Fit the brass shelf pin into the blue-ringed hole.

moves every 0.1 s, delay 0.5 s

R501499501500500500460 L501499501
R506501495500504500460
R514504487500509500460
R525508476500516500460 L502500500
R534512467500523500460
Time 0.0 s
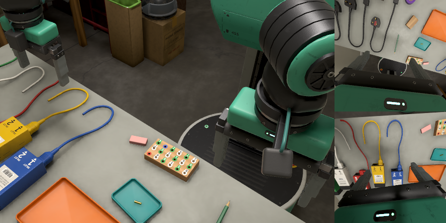C545 R433619397500600500586500448110e422577488 L533600317499600500414499551110e624558338

R539515461500527500473
R540516460500528500500e512500453
R539517461500528500500e514500455
R538518462499529500500e517502453
R538520463499529500500
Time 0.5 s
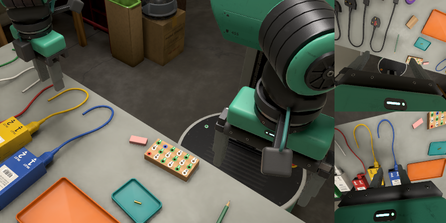C545 R440621389500600500575500434030e423577482 L533600317499600500414500551110e624558338

R538521463499528500500
R537524463499528500500
R535528464500528500500
R530531470500526500500
R524532476499524500500
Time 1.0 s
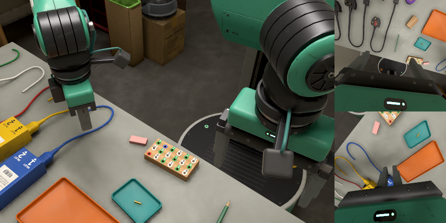C545 R461631368500600501532501405014e429577458 L533600317499600500414500551110e624558338

R516529485499519500500
R508522493499513500500
R502514498499508500500
hold
hold
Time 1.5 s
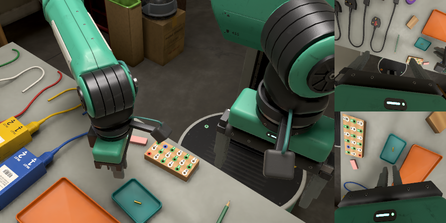C545 R479646350500600501483501402014e441583436 L533601316499600500414499551110e624558338

hold
hold
hold
R500498502
hold
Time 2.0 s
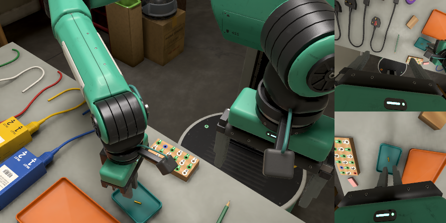C545 R482655346500600500465500406014e445588431 L533600316499600500414499551110e624558338

hold
R501500501
R501506502
R501513503
R501520503
R501522502
R501518501
R501512501
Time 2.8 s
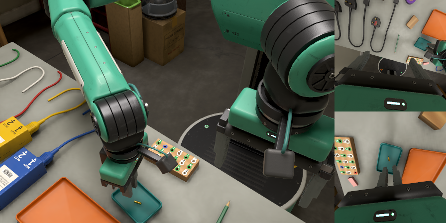C545 R482654346500600500466500406014e445588431 L533600316499600500414499551110e624558338

R500506501
R500503501
R500501501
hold
hold
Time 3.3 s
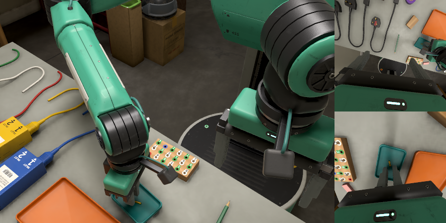C545 R482664347500600500466500406014e445593431 L533601316499600500414499551110e624558338

hold
R500499501500500500486
hold
hold
R501499501
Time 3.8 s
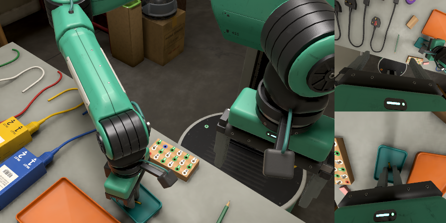C545 R482666347500600500466500406014e445594431 L533600316499600500414499551110e624558338

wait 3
R500496501 L495506506501500502460
R500492501499500499500 L488514512503500505460
R501488501497501494500 L480522518505501508460
R503486501494503489500 L475527523506501510460
R504485502492504484500e484507522 L473531526506501510462
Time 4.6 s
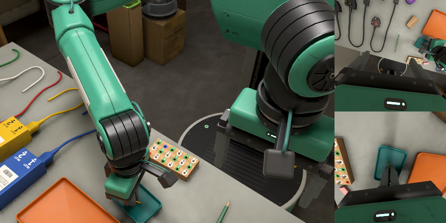C545 R482666347500600500466500406004e445594431 L533600316499600500414499551110e624558338

R504484502490504481500e482510526 L472530526507501510500
R504483503490505480500 L471529526507501511500
R504485505490505480500 L471530525507501511500
R503485506490505479500 L471528525507501511500e489524497
R503486508490505479500 L470527526507501511500
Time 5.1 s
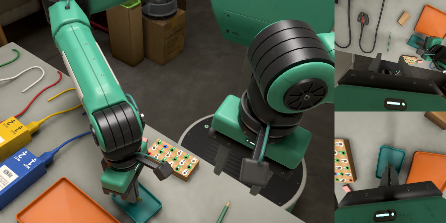C545 R483662347508600496464499407004e442594434 L526610323489599506415487551037e623564336

R503486510490505480500 L469526526506500511500
R503488510490505480500 L469525525506500511500
R503490509490504482500 L471521523506501510500
R502492509491504484500 L474517520506501509500
R501493507494503488500 L480511516504501507500
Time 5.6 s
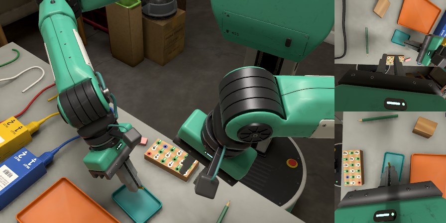C545 R485655349541588476455497411004e433601450 L510626336471594519421466550020e619577334

R501495505496502492500 L487507511502500504500
R502497502498501496500 L494503505501500502500
hold
L502499500
hold
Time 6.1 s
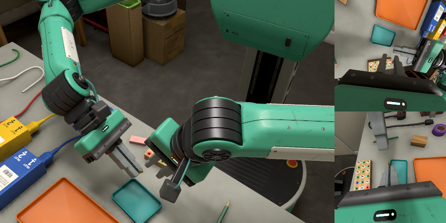C545 R486649353565564458447499415004e428613467 L494638348455584529429447546020e612590334

hold
hold
L502498501
R503499500
hold
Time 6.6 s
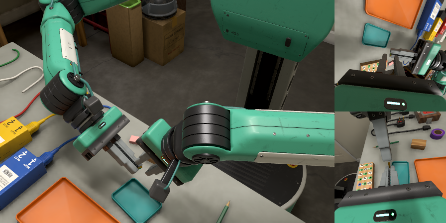C545 R486648354568557455445500416004e428616470 L490641351452582531431443545020e610593334

hold
hold
L497503500
L494508500
L494509501
L496507502
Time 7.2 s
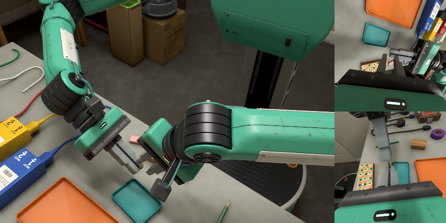C545 R487648354568557455445500416004e428616470 L490640351452582531431443545020e610593334

R501499501 L498503502
hold
hold
hold
L501499500500500500480
hold
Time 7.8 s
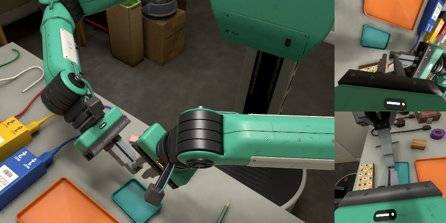C545 R487648354568557455445500416004e428616470 L487644351452582531431443545020e607595335

hold
hold
hold
hold
R501499500500500500516
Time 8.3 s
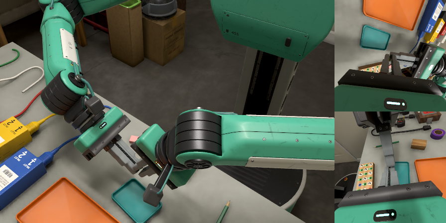C545 R487648354568557455445500416004e428616470 L487644351452582531431443545004e607595335

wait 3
R496496504
R487490510
R475484518 L503499506499500498500e497494500
R463480526e491488527 L507499515496500495500
R457482530 L511500526493500490500e487477503
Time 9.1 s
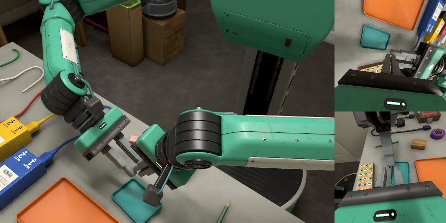C545 R487648354568557455445500416020e428616470 L487644351452582531431443545004e607595335

R458484529 L515500536489500485500e479473506
R467493524 L519507542487500481500e471472510
R476494516 L519509542487499480500
R487497510 L518514537488499481500
R495498504 L515519530489500484500
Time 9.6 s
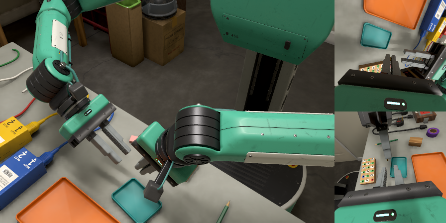C545 R476643361568557455445500417020e425614478 L488645354455584529429446546004e606592335

L512521520492500487500
L507518510494500490500
L504511503496500494500
R502499500 L502504502
hold
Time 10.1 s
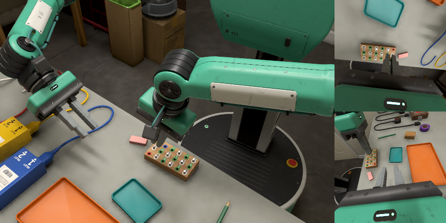C545 R460638372569557455445500416020e423610490 L496649374485598509417482553004e592577340

hold
L501499500
L501500500
L501501501
L501502502
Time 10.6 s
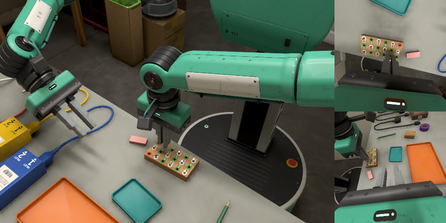C545 R459638372569557455445500416020e423610490 L499657380500600499416501554004e582576345

L501502502
L502503501
L502504500
L501504500
L500503500
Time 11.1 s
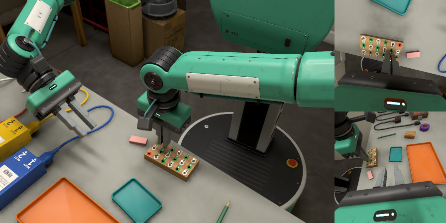C545 R460638372569557455445500416020e423610490 L499657380500600500416500554004e582577345

L501502500
L501502500
L501503500
L501503500
L502503500
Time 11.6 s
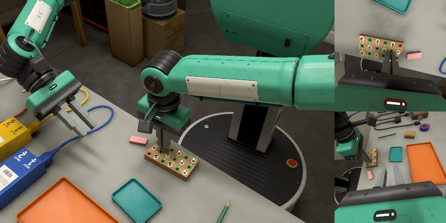C545 R460638372569557455445500416020e423610490 L499659380500600500416500554004e581578345

L502502501
L501501501
hold
hold
hold
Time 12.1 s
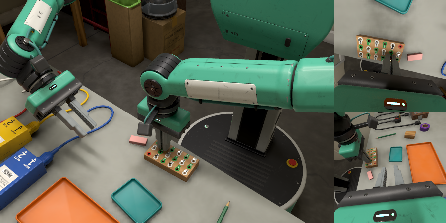C545 R460638372569557455445500416020e423610490 L499661380500600500416500554004e581579345

L501500500500500500510
hold
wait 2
L502498501
L502493500
L501486500
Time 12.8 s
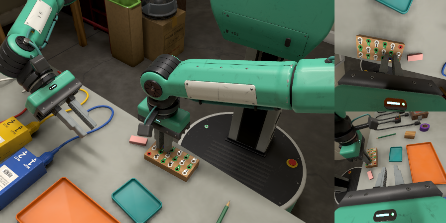C545 R460638372569557455445500416020e423610490 L499662380500600500416500554014e581579345

L501475500
L501465501e504481501
L501459500e504478502
L501458500e505479502
L501466500e504484502
L501476500
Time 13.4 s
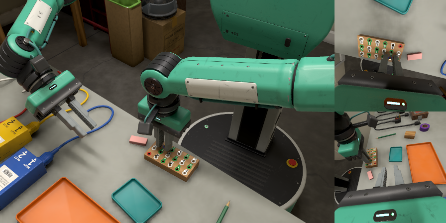C545 R460638372569557455445500416020e423610490 L499659380500600500416500554014e581578345

L501487500
hold
hold
hold
hold
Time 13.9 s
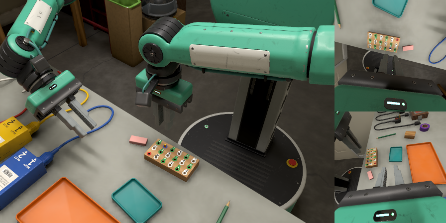C545 R460638372569557455445500416020e423609490 L499640380500600500416500554014e584567346

hold
hold
hold
hold
hold
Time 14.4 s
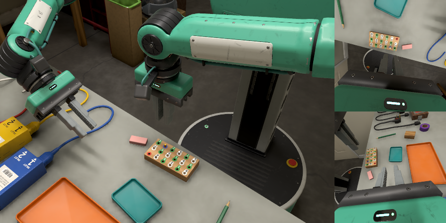C545 R460638372569557455445500416020e423609490 L499637380500600500416500554014e584566346

hold
hold
hold
hold
hold
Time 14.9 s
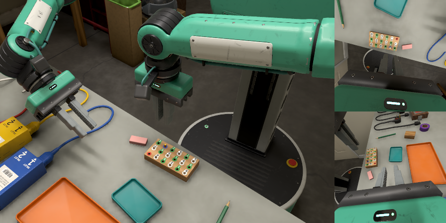C545 R460638372569557455445500416020e423609490 L499637380500600500416500554014e584566346

done
